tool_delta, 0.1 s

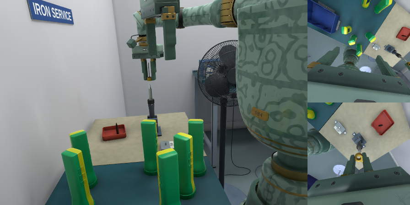R -28 161 819, 0 100 0, -92 0 40, 22. L 11 41 484, 0 100 0, -29 0 96, 110. Base. Camera 400, -2 31 95, 100 7 0

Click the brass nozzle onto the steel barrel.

R499503500500500499478 L500500500 B500500500
